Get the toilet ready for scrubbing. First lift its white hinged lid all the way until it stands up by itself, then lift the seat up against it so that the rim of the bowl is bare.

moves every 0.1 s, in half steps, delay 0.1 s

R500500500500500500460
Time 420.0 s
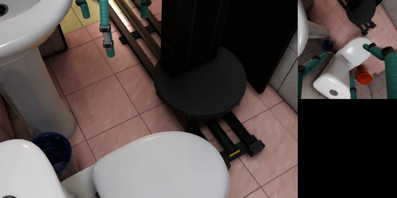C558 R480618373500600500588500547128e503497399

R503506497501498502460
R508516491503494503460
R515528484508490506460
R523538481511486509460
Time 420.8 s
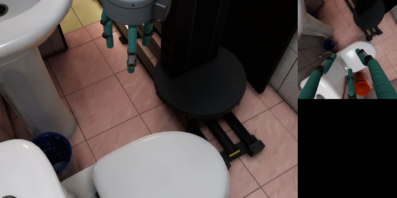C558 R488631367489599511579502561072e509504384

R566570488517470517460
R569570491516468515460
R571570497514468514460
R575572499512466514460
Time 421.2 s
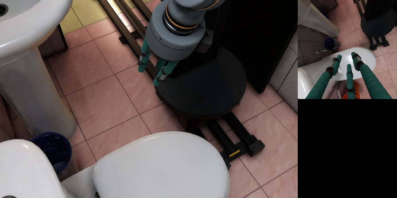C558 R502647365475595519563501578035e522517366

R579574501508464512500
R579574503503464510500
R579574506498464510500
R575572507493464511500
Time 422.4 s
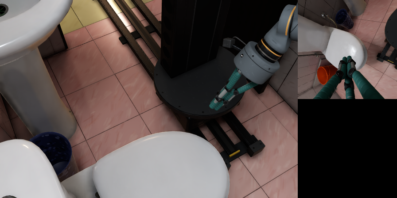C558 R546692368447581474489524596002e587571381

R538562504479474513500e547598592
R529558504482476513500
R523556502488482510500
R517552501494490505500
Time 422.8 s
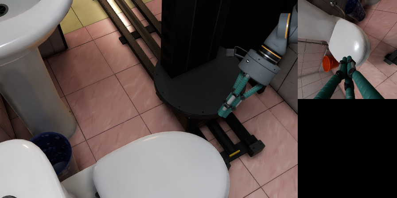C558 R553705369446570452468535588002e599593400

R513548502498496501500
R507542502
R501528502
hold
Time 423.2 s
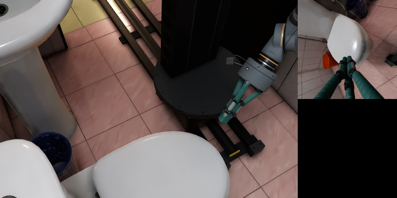C558 R555715369446567449465537586002e599606405

hold
R503500500
R503504500
R500514500e498514501
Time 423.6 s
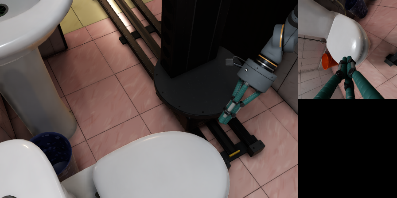C558 R556716369447568450465536586002e598606405

R500528500e498528501
R500542500e498540501
R500552500e498550501
R500558500e494558502
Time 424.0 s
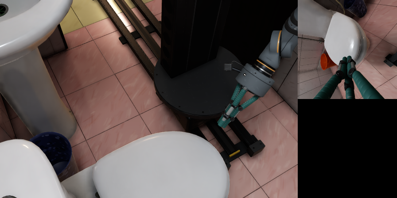C558 R556723369447568450465536586002e598612406

R500556500e496554501
R500548500e500546500
R500544500e500542500
R500544500e500544500
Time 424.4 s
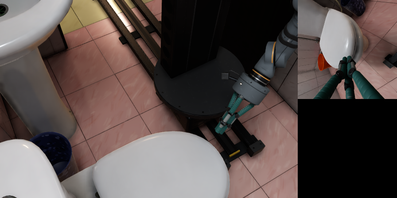C558 R556734369447568450465536586002e597624406

R500544500e500544500
R500542500e502542499
R500540500e502540499
R500540500e500540500
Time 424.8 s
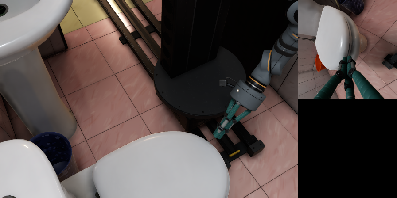C558 R555744369447568450465536586002e597633406

R500534500e502534499
R500522500e504520499
Re504506499
Re503500500
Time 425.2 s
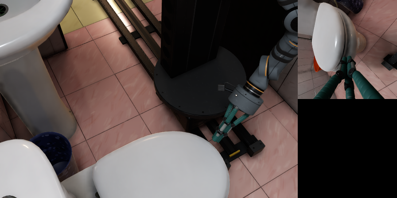C558 R556750369447568450465536586002e598640406

hold
hold
hold
R494496492
R490490485
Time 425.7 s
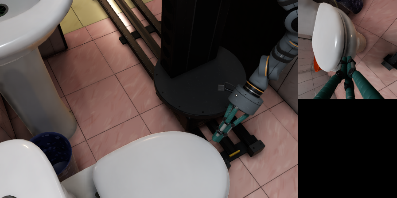C558 R555749369447568450465536586002e598640405

R487494485
R490502488
R491506489
R491504489
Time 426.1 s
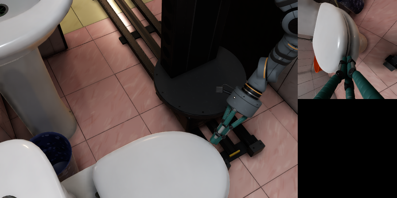C558 R553749366447568450465536587002e595639402

R488500489
R484498485
R483492486
R481484484
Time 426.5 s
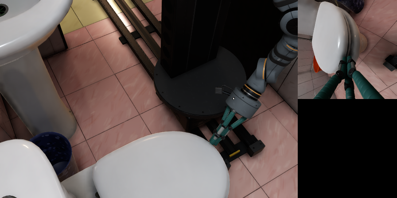C558 R553749366447569451465536587002e594639401

R481470487496500501500
R484456490
R490442495500500500500
R492428497
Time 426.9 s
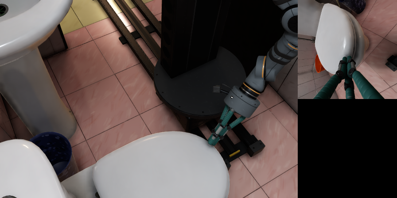C558 R550742363448569450466537586002e593633398

R485414492
R477402488
R473400486500500500500
R467400483
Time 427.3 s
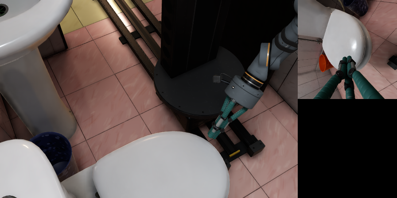C558 R547725362448570450465536587002e594615394

R462404480
R459408477e451410473
R454410474
R448412473501500502500
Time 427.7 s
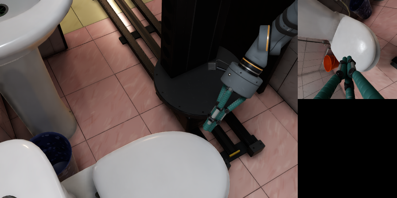C558 R540704358449570450465536587002e586595387

R443416470
R440420467500500500500
R436424465
R435428464
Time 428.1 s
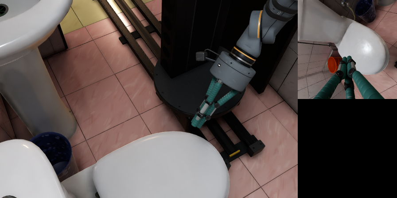C558 R528686352449571451466535587002e570575382

R431434462500500500500
R428438459
R425444459
R421448457500500500500
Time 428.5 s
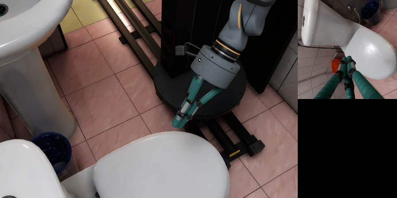C558 R513672344450572452466535587002e550560381

R420454455
R418458457
R417462455499500498500
R414468452
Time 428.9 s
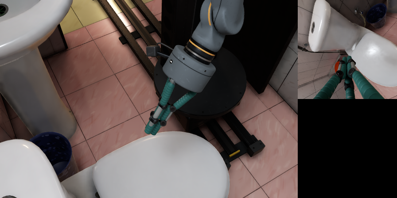C558 R496662334450572452466534587002e532551383

R413474451500500500500
R414480452500500500500
R413484453
R417490455
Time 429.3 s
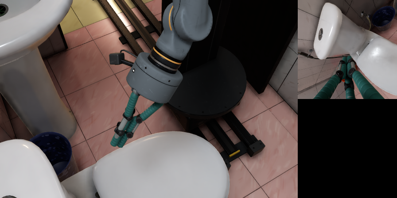C558 R477656324450573453466534588002e518548383

R431496462500498500500
R446500470
R463500479
R476500484
